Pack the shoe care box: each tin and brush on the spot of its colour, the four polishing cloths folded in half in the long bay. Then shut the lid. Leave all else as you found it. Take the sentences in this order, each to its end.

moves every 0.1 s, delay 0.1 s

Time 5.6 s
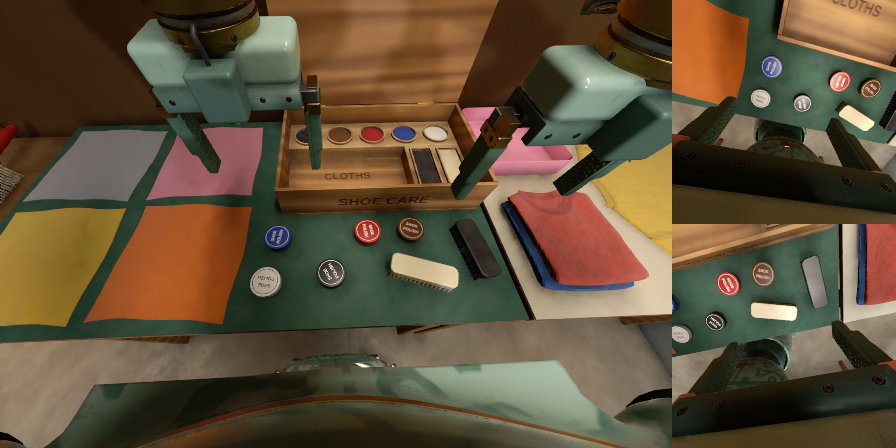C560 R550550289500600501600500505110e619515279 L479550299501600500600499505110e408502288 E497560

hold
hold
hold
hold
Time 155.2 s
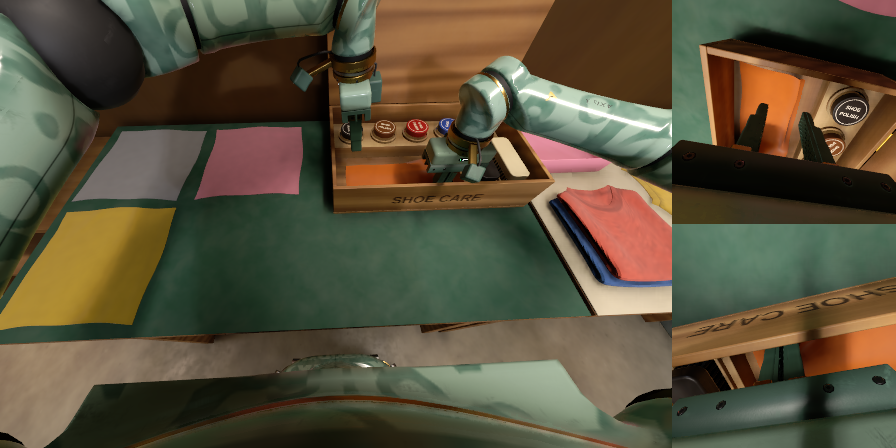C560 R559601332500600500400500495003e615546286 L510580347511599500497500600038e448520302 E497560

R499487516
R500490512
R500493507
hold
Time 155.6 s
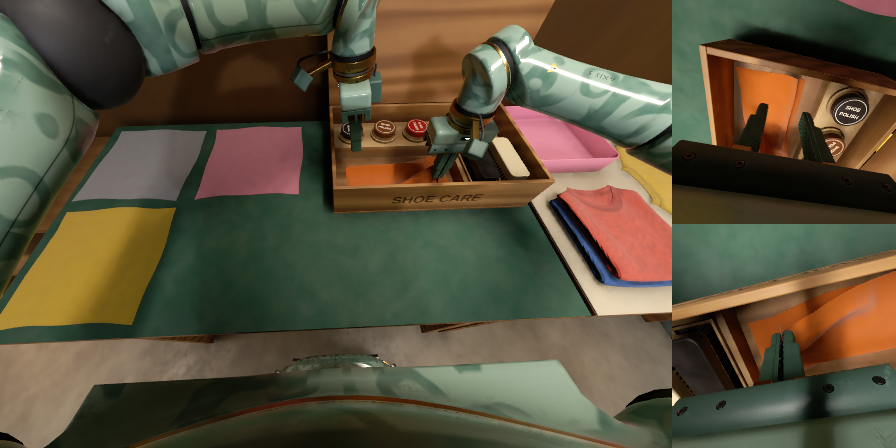C560 R558596338500600499400500495003e612543289 L510580347511599500497500600038e448520302 E497560

hold
hold
hold
R500501499
R501503498
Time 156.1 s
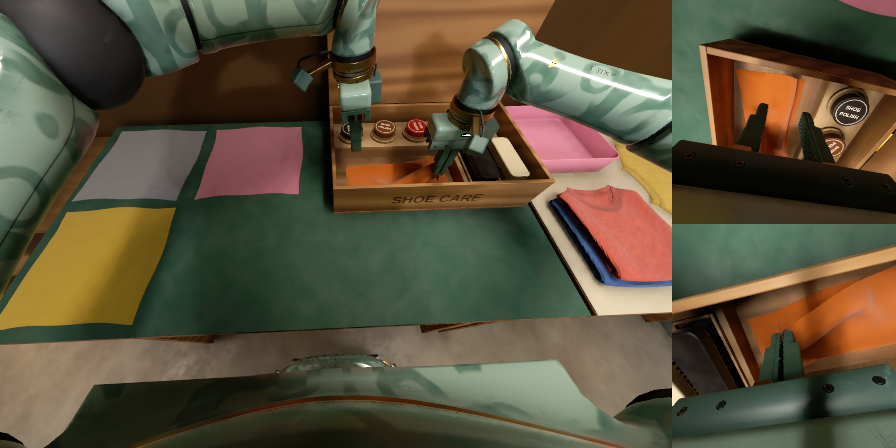C560 R558595339500600500400500495003e611542290 L510580347511599500497500600038e448520302 E497560

R503506497
R504509496
R505511496
R505512495
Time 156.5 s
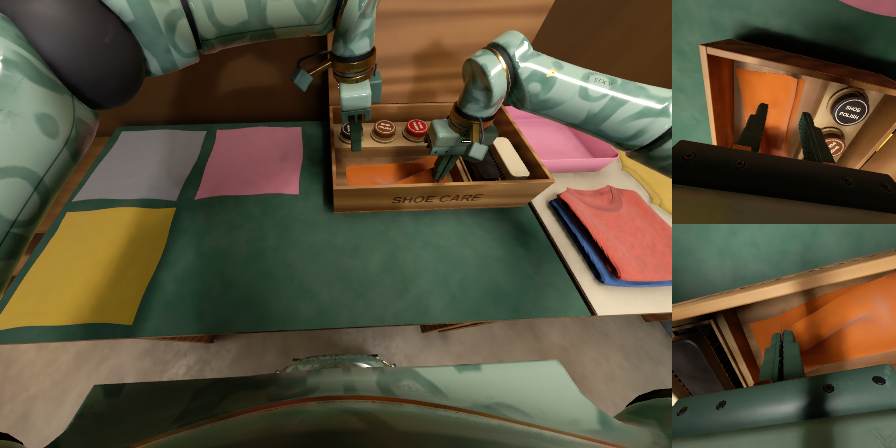C560 R560599337500600500400500495003e612544289 L510580347511599500497500600038e448520302 E497560

R506512495
R506511496
R504508497
R502505498500500500518
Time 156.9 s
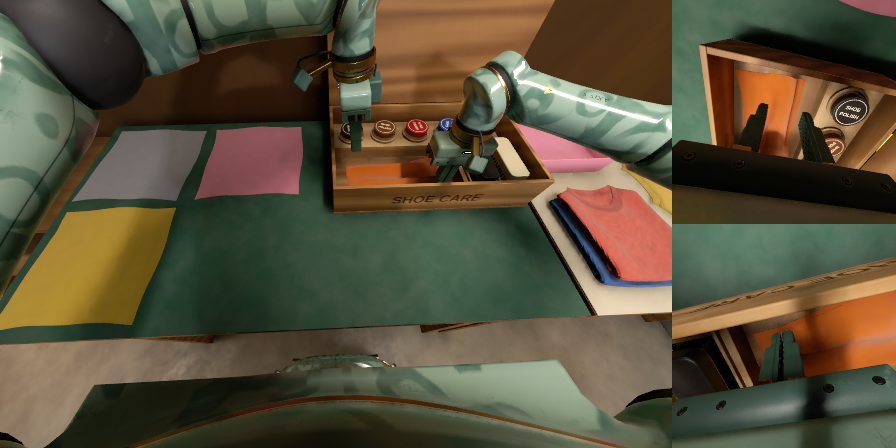C560 R562604336500600499400500495003e614546287 L510580347511599500497500600038e448520302 E497560

hold
hold
hold
R500499499500500500524
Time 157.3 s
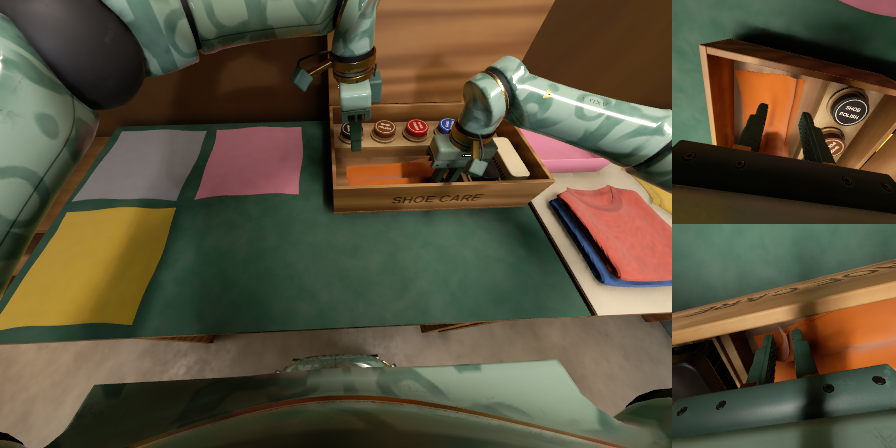C560 R562605336500600499400500495021e615547286 L510580347511599500497500600038e448520302 E497560

hold
hold
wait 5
R500496500
R499491500
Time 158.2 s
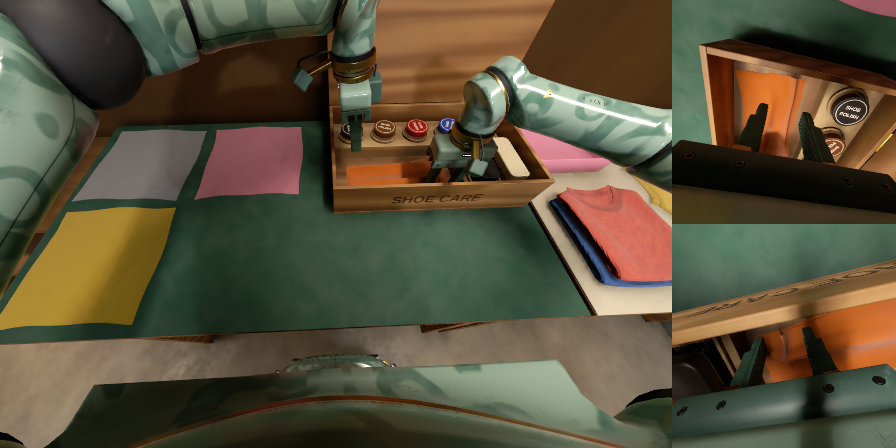C560 R563604336500600499400500495045e615546286 L510580347511599500497500600038e448520302 E497560

R499482501
R499474501
R499469502500497500500
R499469503500493500500
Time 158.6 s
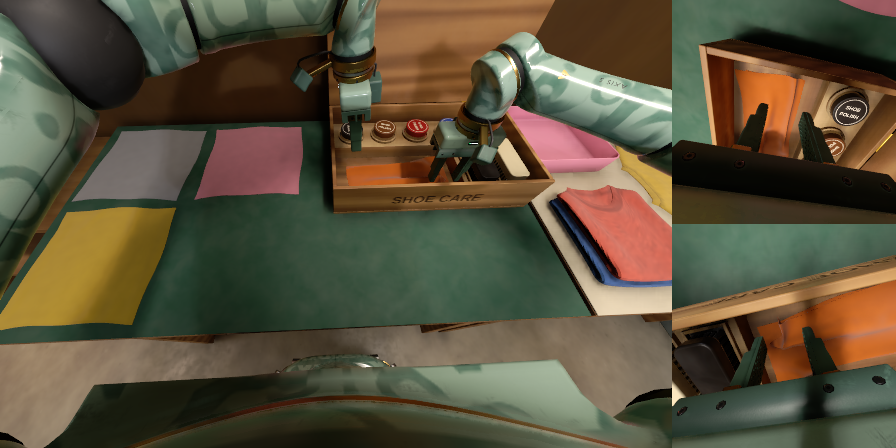C560 R562596336500600500400500495045e615543287 L510580347511599500497500600038e448520302 E497560

R499478504500488500500
R499489504501485501497
R500495504501484501500
R500496504501484501500
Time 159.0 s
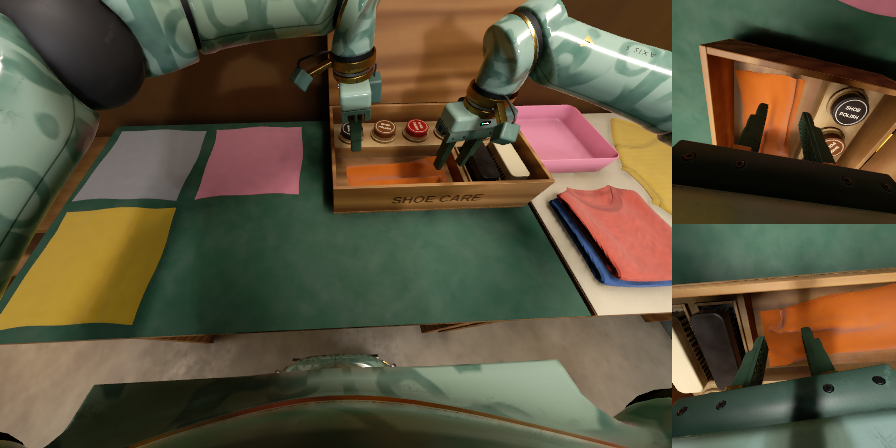C560 R562589338500600500403500477042e614538288 L510580347511599500497500600038e448520302 E497560

R500496504501484501500
R500496504501484501500
R500496504500485501500
R500496504500485501500
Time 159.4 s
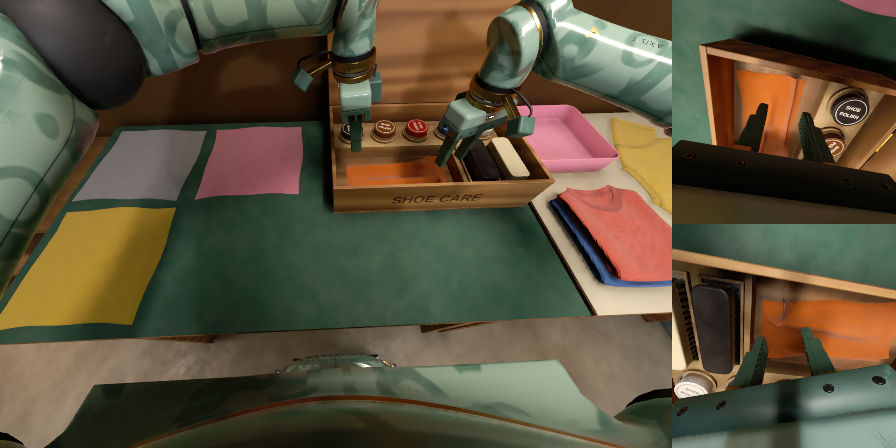C560 R562587340498600501410499455042e614537288 L510580347511599500497500600038e448520302 E497560

R500495504501484501500
R500495503501484502500
R500496503501484502500
R500496504501484501497
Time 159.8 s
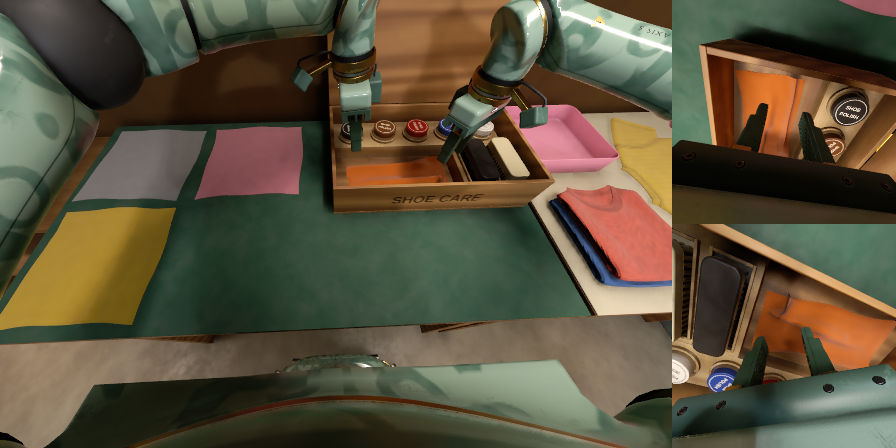C560 R562586342496600501423498436042e614535288 L510580347511599500497500600038e448520302 E497560

R500496504501484501500
R500496504501484501500
R500496504501484501500
R500495504501485501500
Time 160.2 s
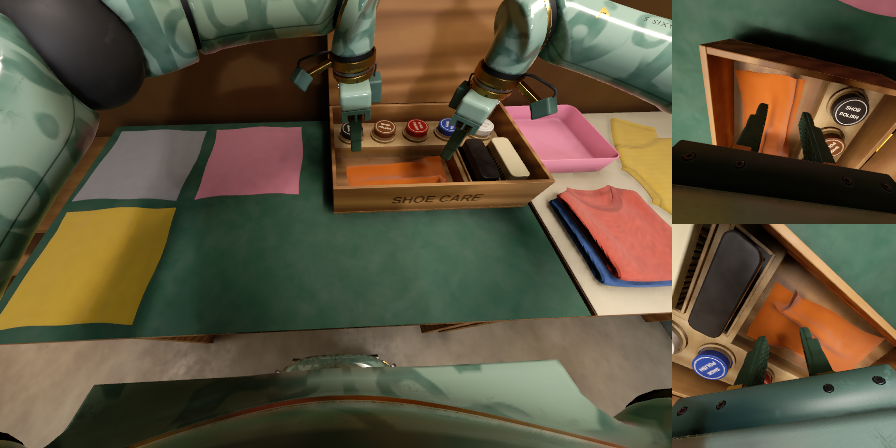C560 R562584343494600501440498420039e613534289 L510580347511599500497500600038e448520302 E497560

R500495503501485501500
R500496503501484501500
R500496503501484501500
R500496504500484501500
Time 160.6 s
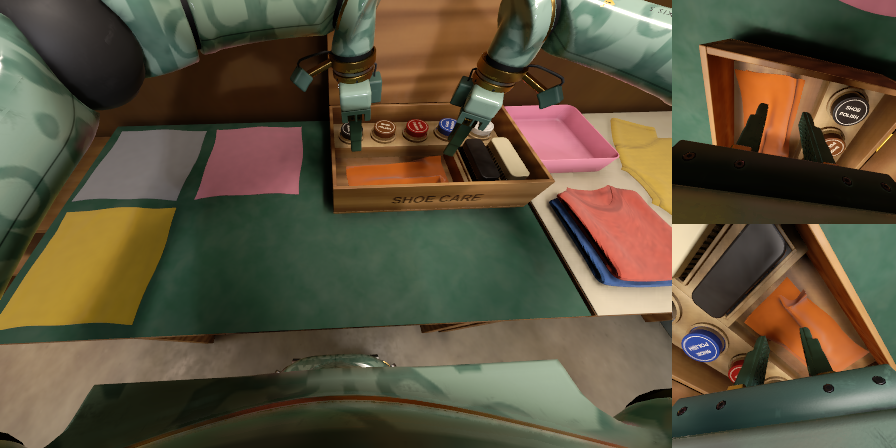C560 R562583345493600501460498408039e613532289 L510580347511599500497500600038e448520302 E497560

R500496504500484501500
R500496504501484501497
R500496503501485501497
R500496503501485501500
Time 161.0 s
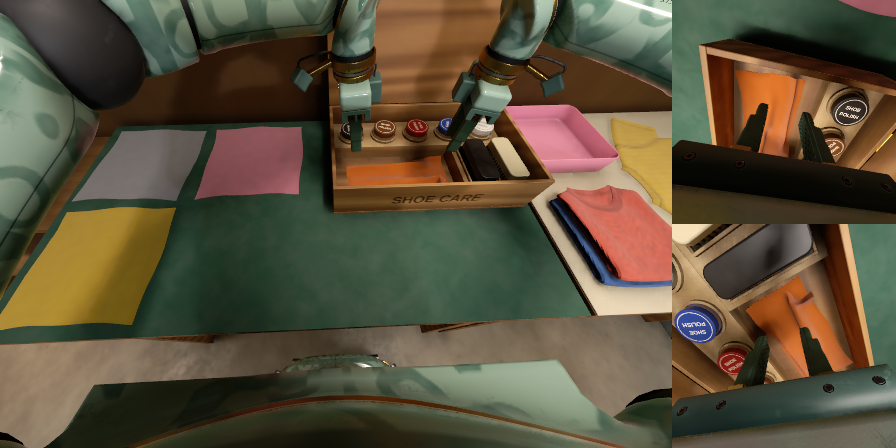C560 R562581347491600500482498402039e611531290 L510580347511599500497500600038e448520302 E497560

R500496503501487501497
R500496502501489501500
R500497501500493501500
R500498500500495500500
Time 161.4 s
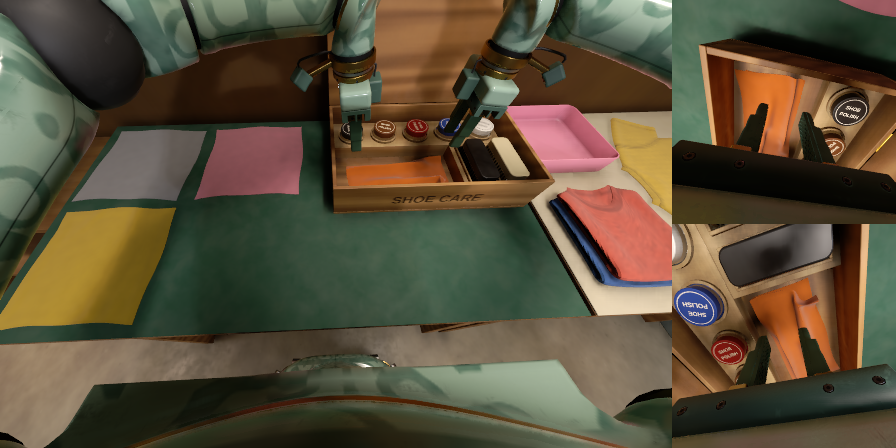C560 R562580348490600499500499400036e611529291 L510580347511599500497500600038e448520302 E497560

R500499500
hold
hold
R500500499500502500500 L500499499500498500500
R500500499500503500500 L500499498500496500500
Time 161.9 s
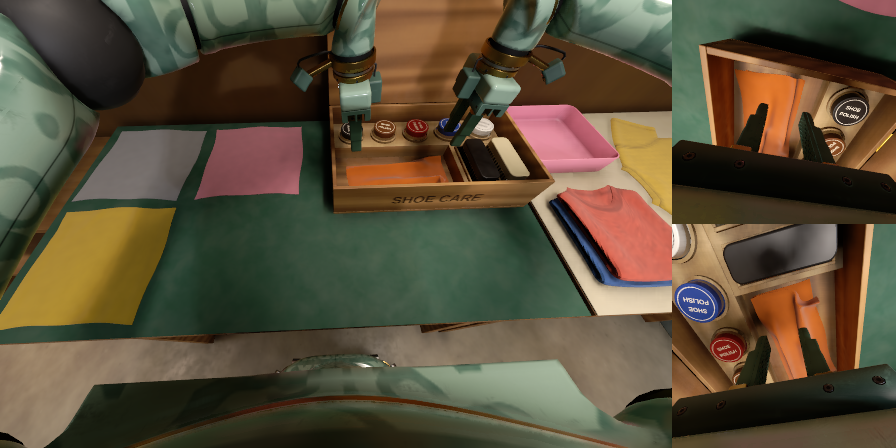C560 R562580348490600499503499400036e610529291 L510580347511599500497500600038e448520302 E497560

R500500498500506500500 L500500497500493501500
R500500497500509500500 L500500497500490501500
R501501497500513499500 L501501496500487501500
R501501497500515499500 L501501495500485500500
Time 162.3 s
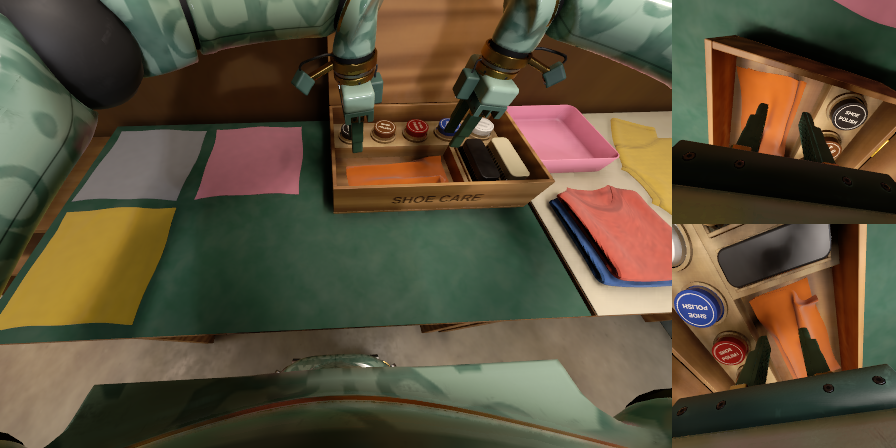C560 R562580348490600500495499400036e611530290 L510580346510599501488501599038e448520302 E497560

R501501496500516499500 L501501494500483501500
R501501496500517499500 L500501495500482501497
R501501496500517499500 L501501494500483501500
R500501496500516499500 L501501494500483501500
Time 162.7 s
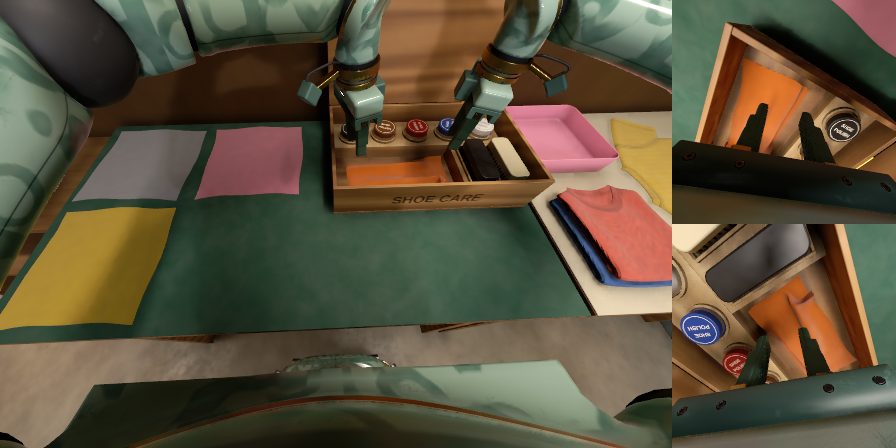C560 R563581347492600502472499404036e612531289 L511581344509600503465501593037e447520302 E497560

R500501496500516499500 L501501494500483501500
R501501495500517499500 L501501494499483501500
R502501495500517499500 L501501494499483501500
R501502496500517499500 L501502494500482501500
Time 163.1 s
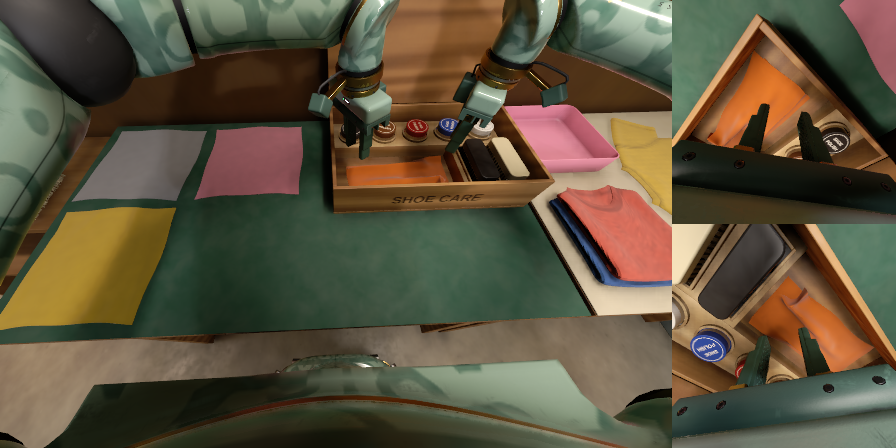C560 R563582345494600503450500414036e613532289 L511581342507600504443501582035e447520302 E497560

R500503495499517499500 L501503494500482501497
R500504494499517499497 L502504493499483501500
R500506493499517499500 L503506491499483501500
R500507493499517499500 L503508490499483501500
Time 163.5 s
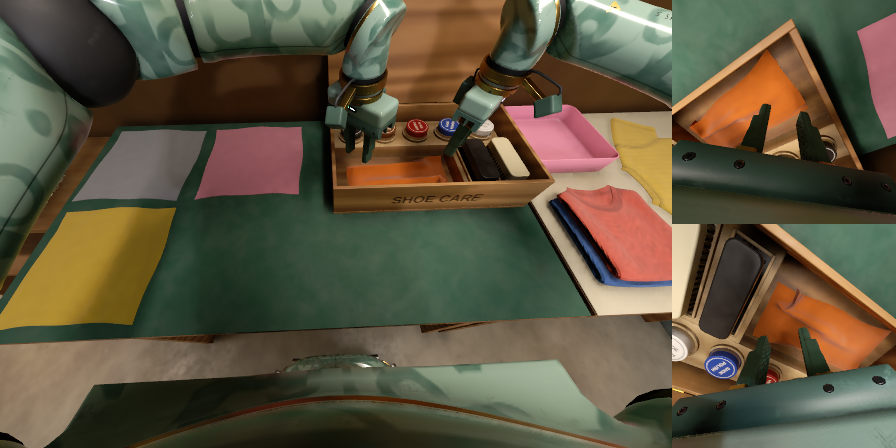C560 R563583343496600504430500429036e614533288 L512583339504600504424501565032e447520302 E497560

R500508493499517499500 L503509490499483500500
R500508492498517499500 L503509490498483500500
R500508492498517499500 L504509489498482501500
R500508492498517499500 L504509489498482501497
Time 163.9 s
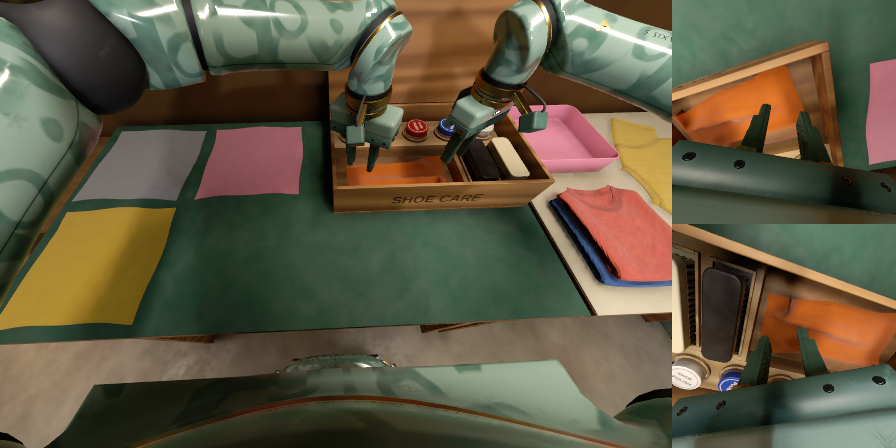C560 R563586341498600503414499448033e615535287 L513587335503600503410501544032e448522302 E497560

R500508492499517499500 L504509489499483501500
R499508492499518499497 L504509490499483501500
R499509492499517499500 L504511490498483501500
R500511492499516499500 L503513490498484501500
